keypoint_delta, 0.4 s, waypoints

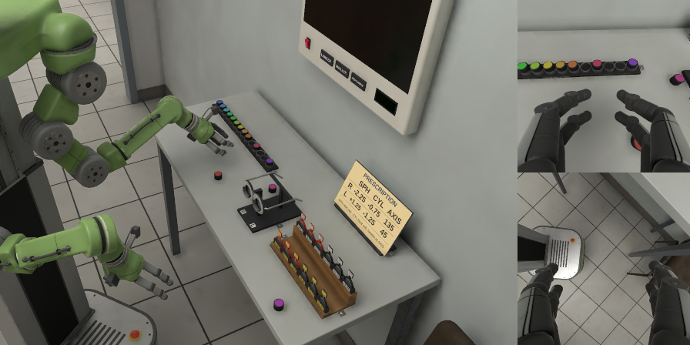R -268 995 755, 17 95 26, 95 -9 -31, 126, tips 18 -74 147, 18 74 147, -18 74 147, -18 -74 147. L -91 1015 1363, 64 72 28, 40 0 -92, 36, tips 18 26 146, 18 -26 146, -18 -26 146, -18 25 147. Base. Camera 1100, 2 64 77, 100 -3 0

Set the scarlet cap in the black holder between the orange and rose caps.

R500500500 L488514451492503446528504446t500500500i500500500m500500500r500500500 B500500500
